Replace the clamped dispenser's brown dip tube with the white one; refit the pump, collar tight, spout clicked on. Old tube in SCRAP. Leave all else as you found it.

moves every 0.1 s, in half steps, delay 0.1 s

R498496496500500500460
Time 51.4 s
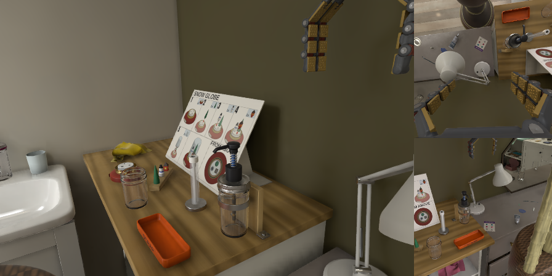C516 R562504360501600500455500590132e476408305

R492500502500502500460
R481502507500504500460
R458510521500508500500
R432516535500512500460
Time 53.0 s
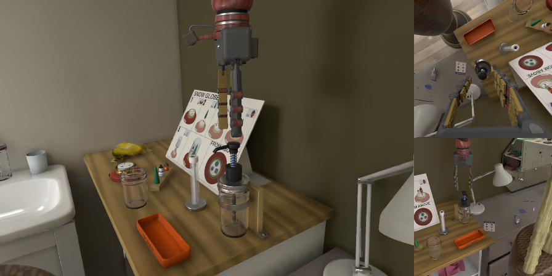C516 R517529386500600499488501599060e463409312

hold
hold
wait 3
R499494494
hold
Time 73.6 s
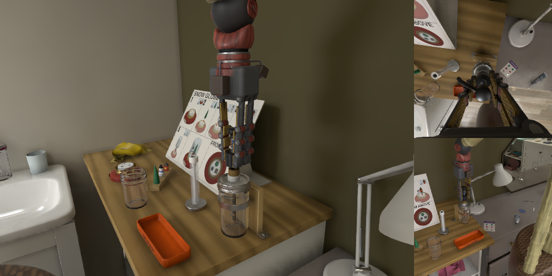C516 R519542386500600500564500423033e467413317

R571470556500538500500
R592490571500542500500
R596518572500546500500
R584544562501550498500
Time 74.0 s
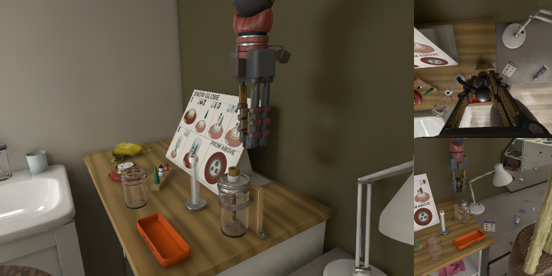C516 R531537396499600499545500411033e474418325

R557578541502552497500
R529608521502550497500
R508628505502548497500
R501632498502546497500
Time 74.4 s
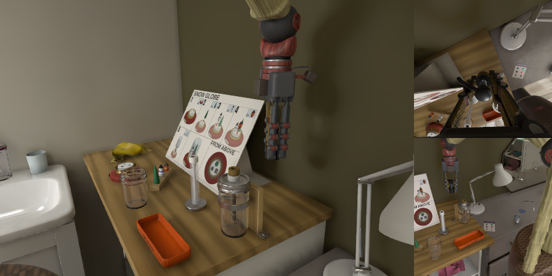C516 R544552406499600499512499401033e486430336

R498622496501542498500
R496608495501536498500
R498578496501524498500
R496550495501514498500
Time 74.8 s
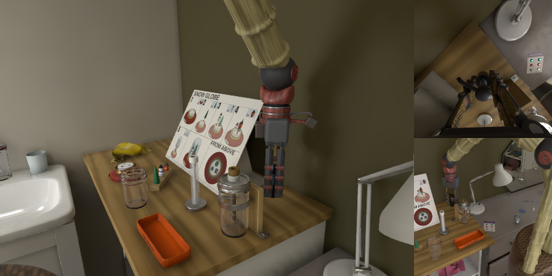C516 R544579407499600499480499402033e493443345

R498526496
R496520495500502500515
hold
R499502497
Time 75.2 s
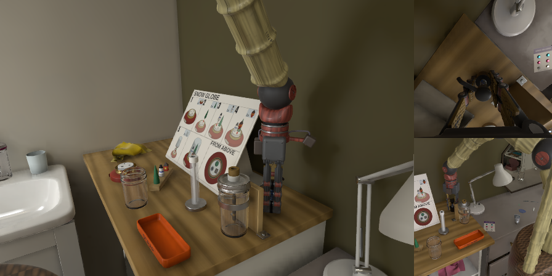C516 R544585406500600500476500403033e494446346

hold
hold
hold
hold
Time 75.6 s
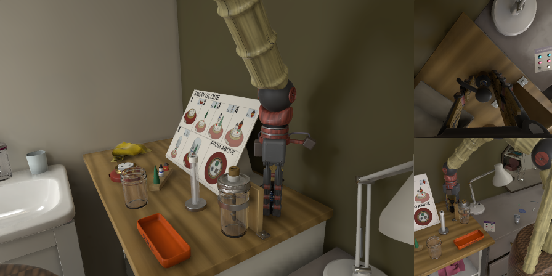C516 R544586406500600500476499403048e494446346

hold
R498480499
R498462499
R500430500
